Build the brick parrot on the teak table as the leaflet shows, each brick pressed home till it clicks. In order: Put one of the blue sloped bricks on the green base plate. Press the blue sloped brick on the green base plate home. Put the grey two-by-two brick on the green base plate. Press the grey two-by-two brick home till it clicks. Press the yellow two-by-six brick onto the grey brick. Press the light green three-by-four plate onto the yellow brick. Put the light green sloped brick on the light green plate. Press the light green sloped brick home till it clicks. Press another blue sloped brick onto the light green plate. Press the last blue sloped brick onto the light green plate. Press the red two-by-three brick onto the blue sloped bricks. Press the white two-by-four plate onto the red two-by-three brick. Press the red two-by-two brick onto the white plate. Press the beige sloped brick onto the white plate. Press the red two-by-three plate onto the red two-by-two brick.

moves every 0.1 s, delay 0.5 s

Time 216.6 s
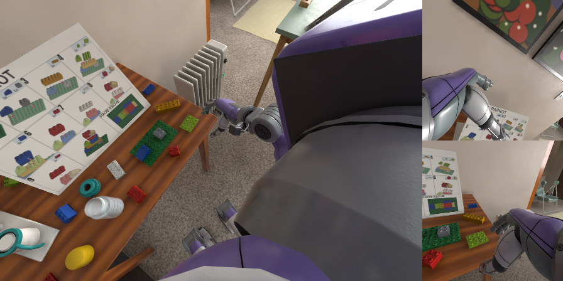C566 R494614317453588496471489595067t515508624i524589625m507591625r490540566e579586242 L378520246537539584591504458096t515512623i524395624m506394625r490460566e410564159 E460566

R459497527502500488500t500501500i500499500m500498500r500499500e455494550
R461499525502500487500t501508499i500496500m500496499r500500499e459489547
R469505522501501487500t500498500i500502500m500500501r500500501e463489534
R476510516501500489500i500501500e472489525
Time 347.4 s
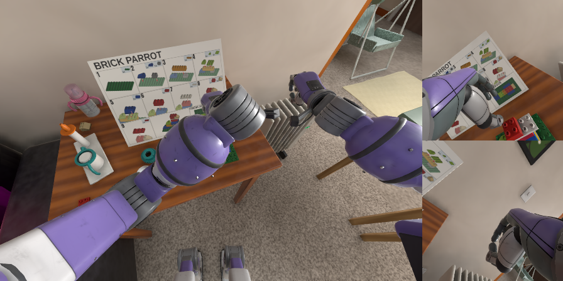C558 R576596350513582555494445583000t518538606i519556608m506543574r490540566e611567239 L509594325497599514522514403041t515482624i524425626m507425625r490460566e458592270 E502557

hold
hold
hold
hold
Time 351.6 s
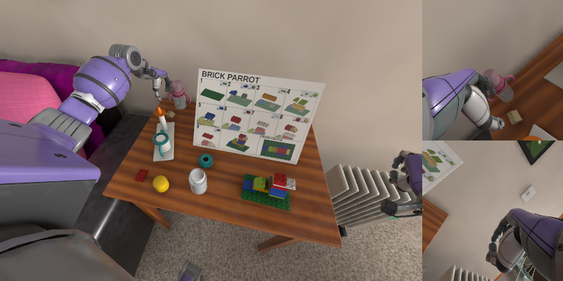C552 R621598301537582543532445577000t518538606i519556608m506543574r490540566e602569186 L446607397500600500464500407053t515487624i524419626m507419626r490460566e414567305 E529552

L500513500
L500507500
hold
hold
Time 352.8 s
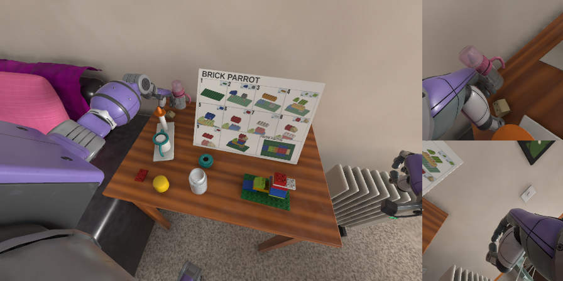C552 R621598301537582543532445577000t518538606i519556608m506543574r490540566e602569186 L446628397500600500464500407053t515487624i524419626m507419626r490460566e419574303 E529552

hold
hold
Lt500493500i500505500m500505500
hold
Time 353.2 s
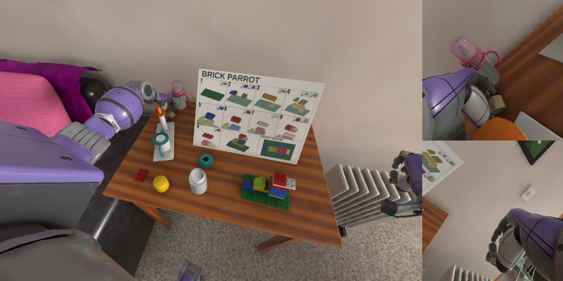C552 R621598301537582543532445577000t518538606i519556608m506543574r490540566e602569186 L446634397500600500465500406053t515487624i524419626m507419626r490460566e422575303 E529552

Li500505500m500505500
Lt500496500i500506500m500505500
Lt500496500i500506500m500505500
Lt500496500i500506500m500505500
Lt500496500i500506500m500505500
Lt500496500i500506500m500505500
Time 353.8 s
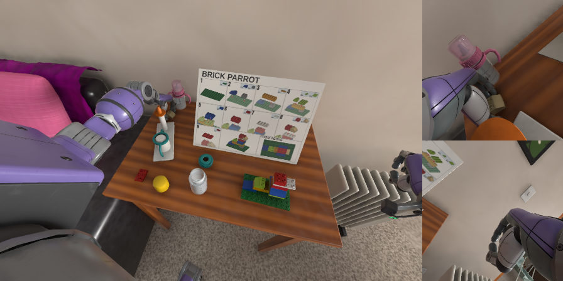C552 R621598301537582543532445577000t518538606i519556608m506543574r490540566e602569186 L446634397500600500465500406045t515483625i524423626m507423626r490460566e422575303 E529552

Lt500496500i500506500m500506500
Lt500499500i500502500m500501500
Lt501483495i498509497m499507497r500500499
Lt503466487i497516494m499514493r500500497
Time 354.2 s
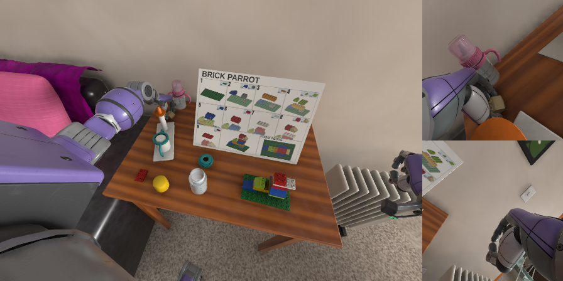C552 R621598301537582543532445577000t518538606i519556608m506543574r490540566e602569186 L446634397500600500465500406034t515478625i524429626m506428626r490460566e422575303 E529552

Lt505456479i497522491m499520490
Lt505458480r500500497
Lt505458480i497524491m499521491r500500497
hold
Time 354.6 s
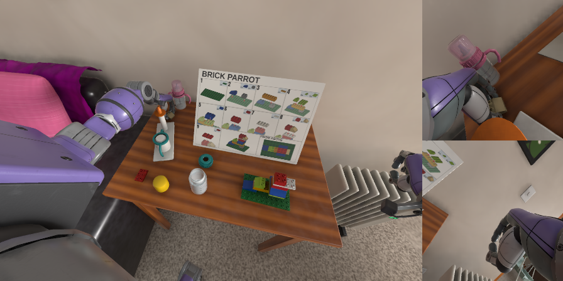C552 R621598301537582543532445577000t518538606i519556608m506543574r490540566e602569186 L446634397500600500465500406028t515476625i524434626m506433626r490460566e422575303 E529552

Lr500500497
hold
L500501500m499521490r500499497
hold
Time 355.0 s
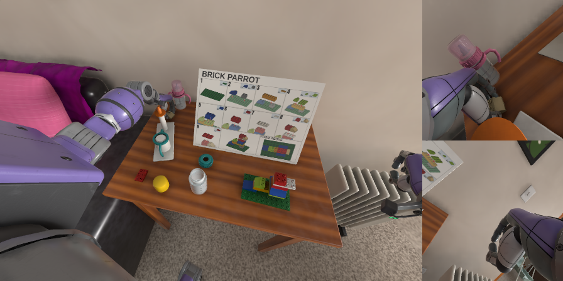C552 R621598301537582543532445577000t518538606i519556608m506543574r490540566e602569186 L446634397500600500465500406025t515474624i525434625m507433625r490460562e422575303 E529552

hold
L500501500r500499498
hold
hold
R510500500501502500500 L500496500
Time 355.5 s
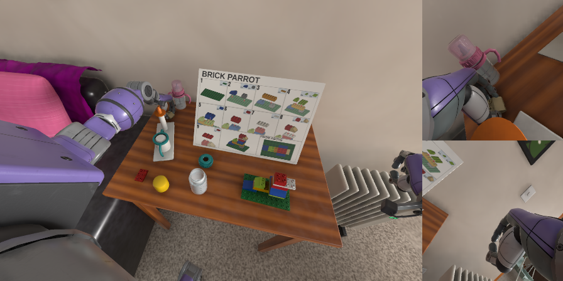C552 R621598301537582543532445577000t518538606i519556608m506543574r490540566e602569186 L446634397500600500465500406025t515474624i525434626m506433625r490459559e422575303 E529552

R521500500501504500500 L500490500
R532500499501505499500 L500481500
R539500499501506498500 L500473500
R544500499501506498500e505494506 L500466500
R548500499500505498500e506493508 L500461501
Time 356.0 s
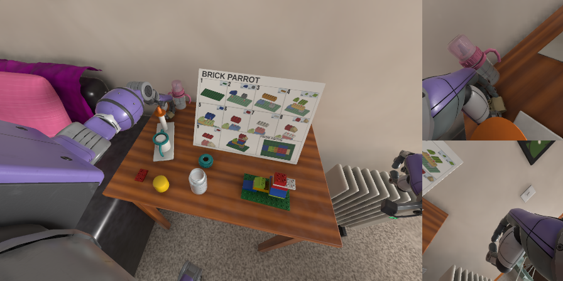C552 R621598301537582543533445577000t518538606i519556608m506543574r490540566e602569186 L446634397500600500465500406025t515474624i525434626m506433625r490458556e422575303 E529552

R550500498500505498500e505496510 L500460501
R549500498501506498500e503499512 L500460500
R546500499501505498500 L500465500
R544499499501505498500 L502469498502500500500
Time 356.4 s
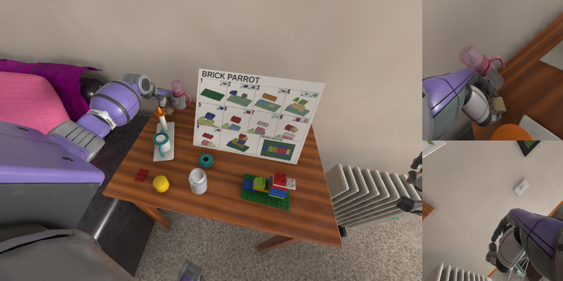C552 R636598301541581541538443573000t518538606i519556608m506543574r490540566e603569187 L446625397500600500465500406025t515474624i525434626m506433625r490458556e419574303 E529552

R539500499501505499500 L509476484508499500500
R531500499502505499500 L518483467515498500500
R524500498502505499500 L527490456518499499500
R518500499502504500500 L533495451519499498500
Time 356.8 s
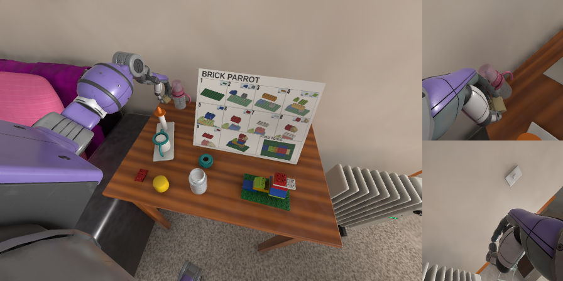C552 R657598300547580539542442570000t518538606i519556608m506543574r490540566e605567192 L446608397500600500465500406025t515474624i525434626m506433625r490458556e415569304 E529552

R510500500501503500500 L535498452519499497500
R503500501 L536499452518499495500
L535500453517500493500
L536501453516500491500
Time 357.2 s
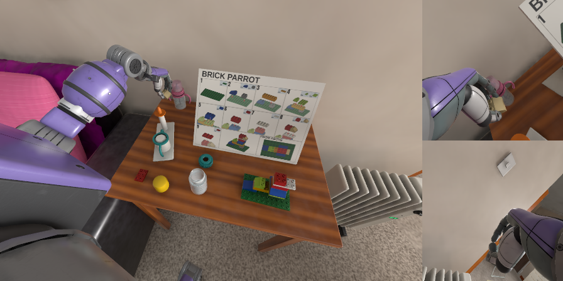C552 R674598300551578536546440565000t518538606i519556608m506543574r490540566e605567200 L453598386499598520466518408025t515474624i525434626m506433625r490458556e404570293 E529552

L537500457509500491500
L539500458501500492500
L539501461497501493500
L540501461495501493500
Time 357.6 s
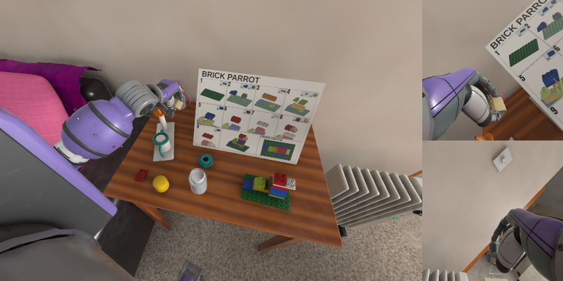C552 R677598300552578536548439563000t518538606i519556608m506543574r490540566e605567201 L466596369504590543469542414025t515474624i525434626m506433625r490458556e403580279 E529552

L541500462492500494500t506458480i495525490r500499500
L542499464489500496500
L543500465488501497500
L544501465488501497500e543511500
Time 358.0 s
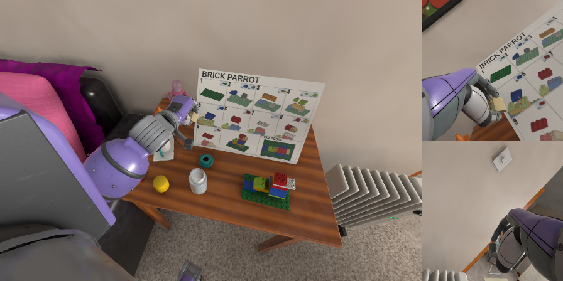C552 R677598300552578536548439563000t518538606i519556608m506543574r490540566e605568201 L482596351515585551475553419025t515474624i525434626m506433625r490458556e413594262 E529552

L543501466493501494500e528506499
L544502466497501490500e516503497
L545503467496500491500e517501507
L547503468492500495500e527500520
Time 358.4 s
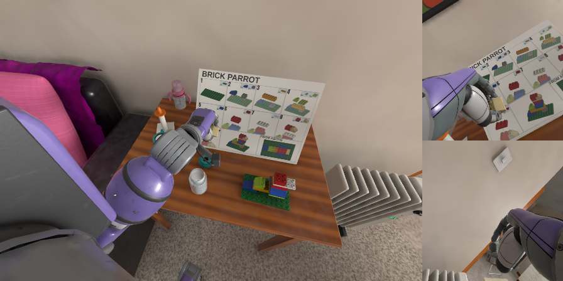C552 R677598300552578536548439563000t518538606i519556608m506543574r490540566e605568201 L500596334522589540479545413025t516474624i522434626m505434625r490457556e429602256 E529552

L547503473488500503500e544497531
L550503474486500509500e562493528
L550503475486500513500t503458480i499525490m501519491e569489516
L550505476487499515500e568482516
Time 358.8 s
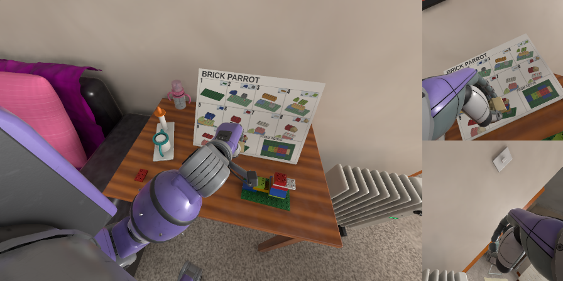C552 R676598300552578536548439563000t518538606i519556608m506543574r490540566e605568201 L520597319531590532483538409025t516474624i522434626m505434625r490457556e442605255 E529552

L544508481489499516500e557477521
L534512488490499515500e544476521
L520516494493499511500e523484517
L506517498497500505500e504494512
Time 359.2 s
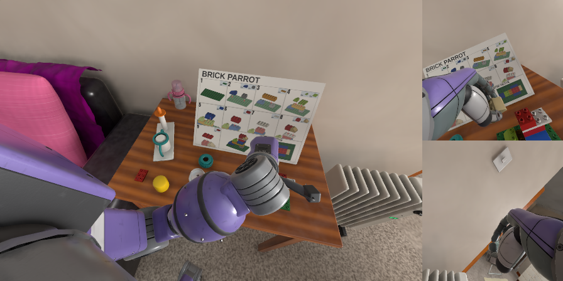C552 R676598300552578536548439563000t518538606i519556608m506543574r490540566e605568201 L543599305523596514482519404025t516474624i523434626m506434625r490457556e467603266 E529552

L499511500499500502500e497499507
L499504500499500500500t508458480i494523491
hold
hold
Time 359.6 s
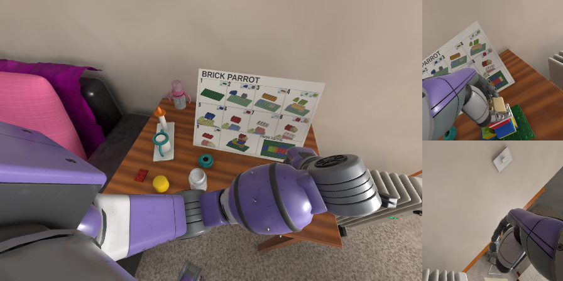C552 R676598300552578536548439563000t518538606i519556608m506543574r490540566e605568201 L557604299501600501482502402024t513474624i526436625m509433625r490457556e486594274 E529552

L500500501500494500500
L500500501500489500500e510501483
L500500501500491500500
Lt509458480m497521491
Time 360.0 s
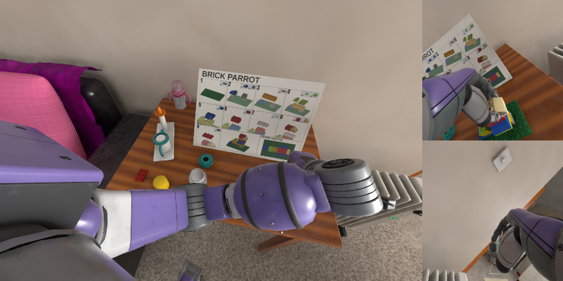C552 R677598300552578536548439563000t518538606i519556608m506543574r490540566e605568201 L557607299500600500482500402025t513474624i524435625m509433625r490457556e485594276 E529552

hold
hold
L498501500500504500500
L497502500500507500500e489501513
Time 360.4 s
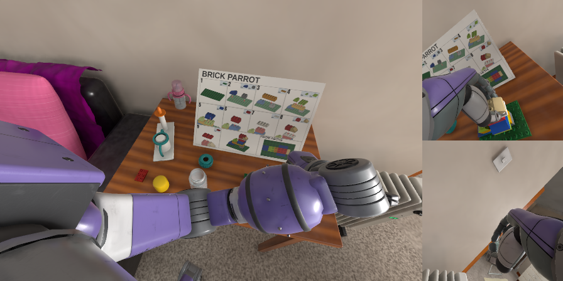C552 R677598300552578536548439563000t518538606i519556608m506543574r490540566e605568201 L557607299500600500491500400025t513474624i522434625m508433625r490457556e487594273 E529552

L497503500500506500500t502457479i499525490m500517492
L498503501e494499511
L500504500e497498509
L501505500e497498508
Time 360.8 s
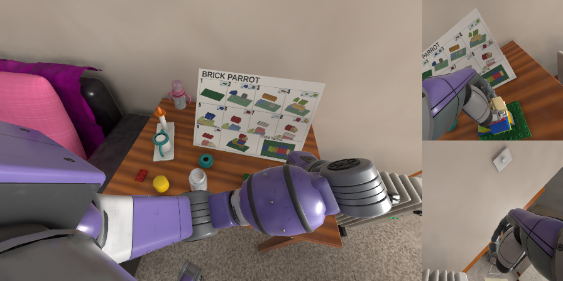C552 R677598300552578536548439563000t518538606i519556608m506543574r490540566e605568201 L557607299500600500492500400025t519474624i522434626m506435625r490457556e488594272 E529552

L500508500e496499506
L499510500e495500505
L499514500e495501505
L499517500i495522491m497520491e494501504
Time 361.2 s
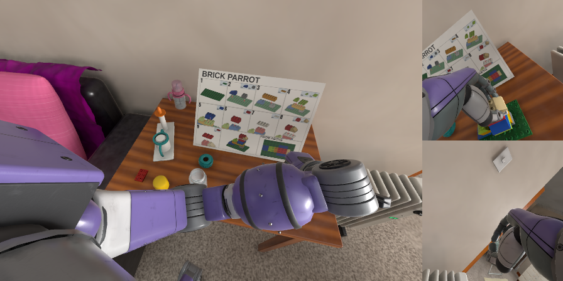C552 R676598300552578536548439563000t518538606i519556608m506543574r490540566e605568201 L556608299500600500485500401025t517474624i525435626m508434625r490457556e484594277 E529552

L499517500
hold
hold
L497515500
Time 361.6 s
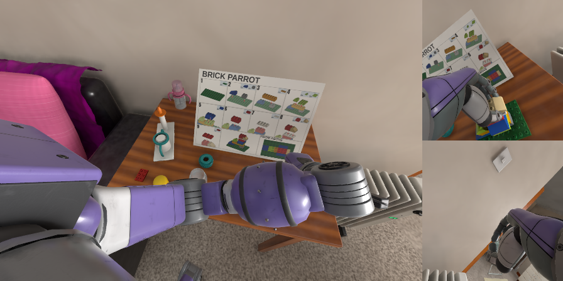C552 R677598300552578536548439563000t518538606i519556608m506543574r490540566e605568201 L556609300501600500485501401025t516474624i526435625m508434625r490457556e484593280 E529552

L497509500e497500505
L498504500e499495511
L498503500e499496508
hold
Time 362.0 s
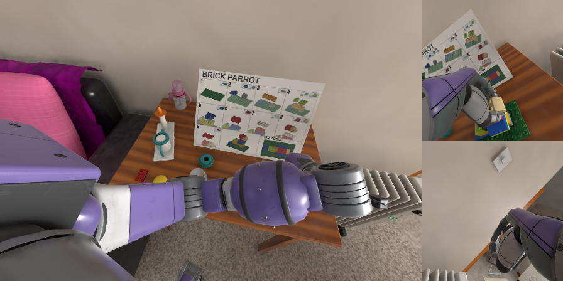C552 R677598300552578536548439563000t518538606i519556608m506543574r490540566e605568202 L557610300502600501485501401025t515475624i524435625m506434624r490457556e484593281 E529552

hold
hold
L499500500e502505489
L499497500e504508480
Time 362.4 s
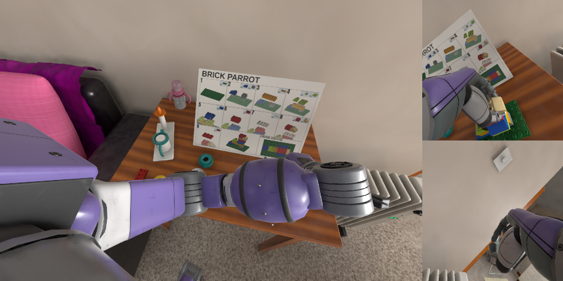C552 R676598300552578536548439563000t518538606i519556608m506543574r490540566e605568201 L556609299501600500485500401025t515474624i524435625m506434624r490457556e483591283 E529552

L500496500e504506484
L500497500e502502492
hold
L500499500
hold
